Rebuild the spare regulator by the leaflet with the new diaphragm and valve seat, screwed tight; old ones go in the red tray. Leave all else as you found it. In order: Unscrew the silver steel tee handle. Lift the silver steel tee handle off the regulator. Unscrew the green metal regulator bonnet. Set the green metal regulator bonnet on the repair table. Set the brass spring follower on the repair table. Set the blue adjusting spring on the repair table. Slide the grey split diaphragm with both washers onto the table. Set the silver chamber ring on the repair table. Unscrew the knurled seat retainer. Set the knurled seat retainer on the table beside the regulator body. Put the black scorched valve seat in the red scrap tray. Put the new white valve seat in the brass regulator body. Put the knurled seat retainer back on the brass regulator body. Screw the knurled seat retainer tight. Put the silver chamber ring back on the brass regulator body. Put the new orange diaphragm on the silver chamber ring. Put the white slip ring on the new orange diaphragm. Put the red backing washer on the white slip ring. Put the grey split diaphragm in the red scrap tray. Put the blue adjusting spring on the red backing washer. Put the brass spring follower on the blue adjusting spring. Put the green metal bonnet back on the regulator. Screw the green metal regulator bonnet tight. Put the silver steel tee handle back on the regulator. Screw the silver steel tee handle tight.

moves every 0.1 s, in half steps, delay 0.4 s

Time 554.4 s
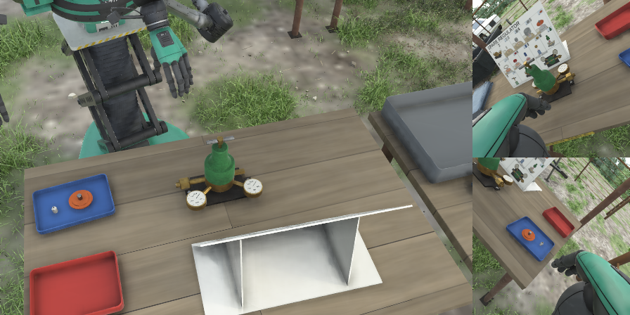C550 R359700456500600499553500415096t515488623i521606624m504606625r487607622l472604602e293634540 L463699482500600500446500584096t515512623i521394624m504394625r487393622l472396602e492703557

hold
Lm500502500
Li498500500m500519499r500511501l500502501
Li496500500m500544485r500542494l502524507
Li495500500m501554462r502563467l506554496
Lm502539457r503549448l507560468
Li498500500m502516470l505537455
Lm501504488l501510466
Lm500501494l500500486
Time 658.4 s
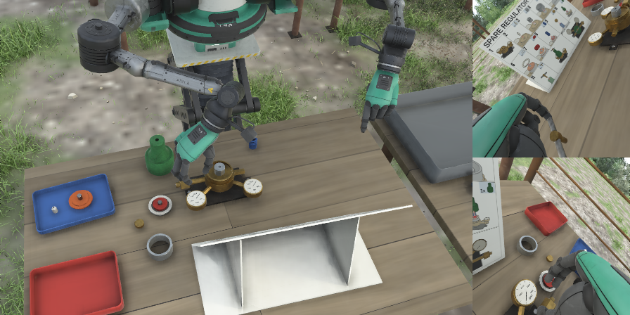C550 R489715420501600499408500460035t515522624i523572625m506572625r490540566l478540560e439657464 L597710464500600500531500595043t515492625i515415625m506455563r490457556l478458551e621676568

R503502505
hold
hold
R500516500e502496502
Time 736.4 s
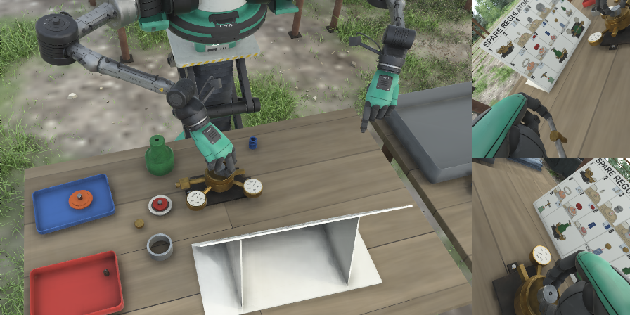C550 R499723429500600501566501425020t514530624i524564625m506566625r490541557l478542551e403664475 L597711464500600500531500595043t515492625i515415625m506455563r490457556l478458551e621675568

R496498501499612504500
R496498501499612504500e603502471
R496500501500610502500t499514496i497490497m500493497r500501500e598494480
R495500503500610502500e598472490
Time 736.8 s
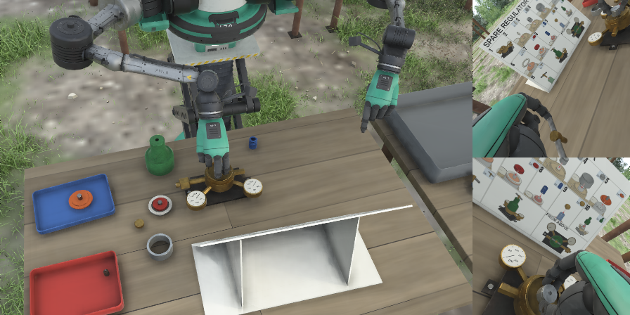C550 R499723429501600501494501400019t516529624i525563625m506564625r490542556l478542551e416663468 L597711464500600500531500595043t515492625i515415625m506455563r490457556l478458551e621676568

R495500503499610504500e597456500
R495500503501610504500e594450510
R495498503502596502500e575462513
R495498503500556500500
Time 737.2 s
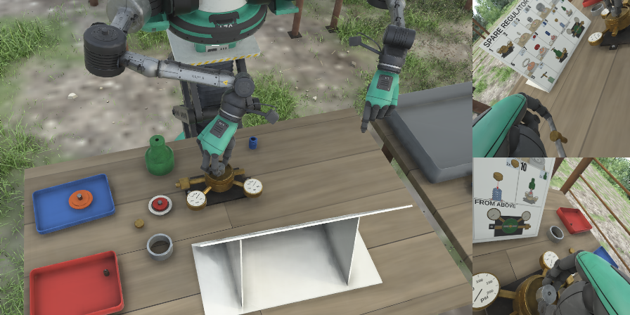C550 R499724429501600500422501437020t516529624i524563625m506563624r490543556l478542551e437661464 L597711464500600500531500595043t515492625i515415625m506455563r490457556l478458551e621676568

hold
Rt498516495i499492498m500495498
hold
Rt499511497i499495499m500497499
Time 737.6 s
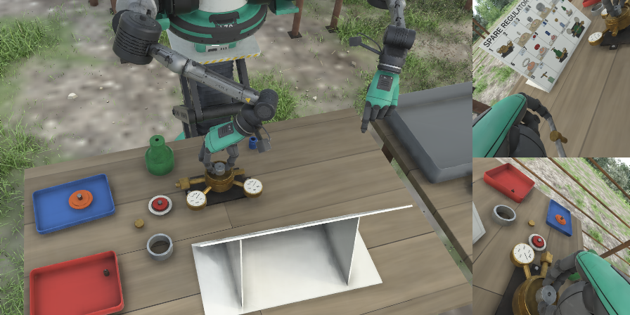C550 R499723429499600500400499497020t516528624i524562625m506563624r490543556l478542551e452654466 L598711464500600500531500595043t515492625i515415625m506455563r490457556l478458551e621675568

R498500502500496500500t500503500i499499500m500499500e506488503
R498500502500490500500t500499500i499501500m500501500e503482505
R500500502502482500500t500499500i500502500m500502500e499480506
R500500500502464498500t500499500i500502500m500502500
R500498498500428498500t500498500i500502500m500503500e463470505
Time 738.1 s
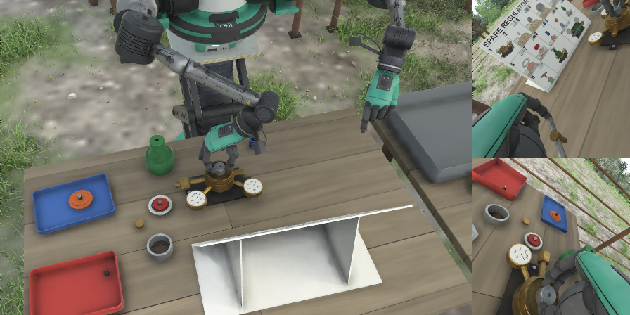C550 R499723429500600500400500498020t516527624i524562625m506563624r490543556l478542551e452653466 L597711464500600500531500595043t515492625i515415625m506455563r490457556l478458551e621675568

R498500500500396500500t500497500i500503500m500503500
R498498502500382500500
R500500502500382498500t499500500i500504500m500503501r500499504l500500502
R500500502500382498500l501498505e401490516
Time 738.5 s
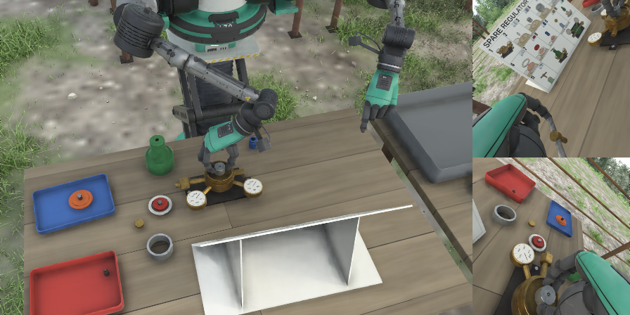C550 R499723429500600500403500477025t516525625i524565625m506565624r490543556l478542551e449648467 L597711464500600500531500595043t515492625i515415625m506455563r490457556l478458551e621676568

R500500502500380500500m500502501r500497504l500499503
R500498502500380500500i500501500r500499505l501498505e395508527
R500498500500386498500m500501500r500499505
R500498500500400498500r500501503e428516526
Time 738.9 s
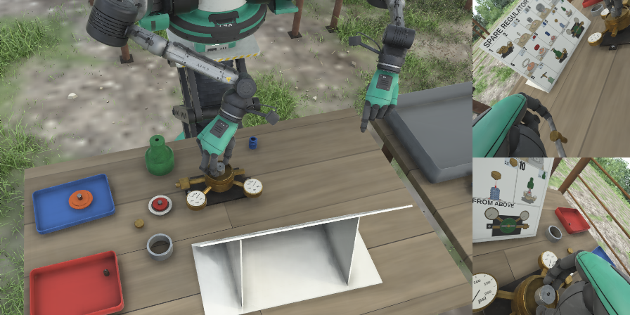C550 R499724429500600500454500411031t516522625i524569625m506568625r490542558l478542552e430644469 L597710464500600500531500595043t515492625i515415625m506455563r490457556l478458551e621676568

R500498500500412498500r500500502l500500502
R500498498502420498500
R500498498503424496500
R500498498501426496500e472556498
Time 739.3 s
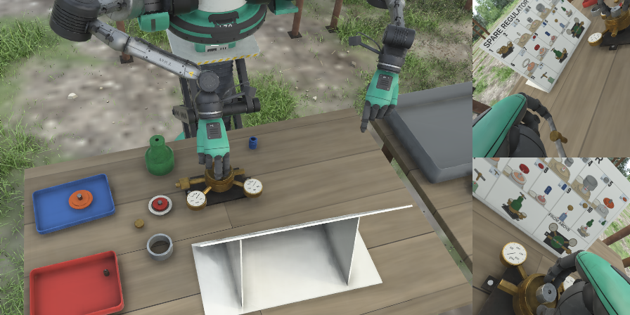C550 R499724429499600500537501407032t515523625i524570625m506570625r490540564l479539558e411646474 L597710464500600500531500595043t515492625i515415625m506455563r490457556l478458551e621676568

R501498496501428496500e479578493
R499500496502422498500e494586487
R498500498500416498500e515586480
R498500498500408498500
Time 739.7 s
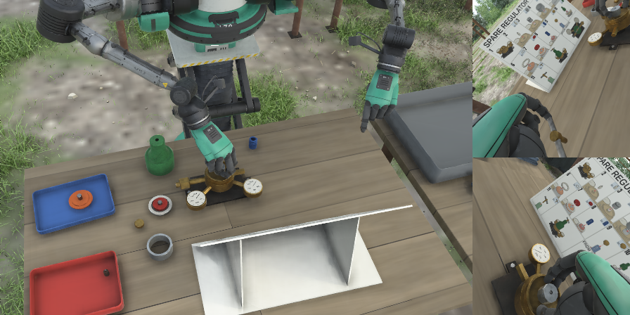C550 R499723429499600500583501444032t515523625i524570626m506570625r490540566l479539560e405653476 L597710464500600500531500595043t515492625i515415625m506455563r490457556l478458551e621676568

R498500500502396500500
R502500500502386500500
R502500500502382500500
R502500500500400500500
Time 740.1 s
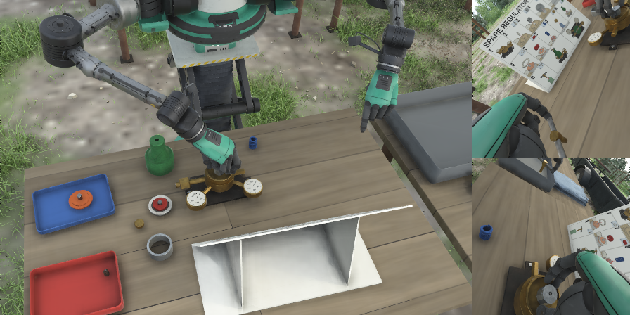C550 R499724429499600499600501501032t515523625i524570626m506570625r490540566l479539560e407669472 L597710464500600500531500595043t515492625i515415625m506455563r490457556l478458551e621676568

R502498500500444500500e561496487
hold
R498498500500498502500
hold
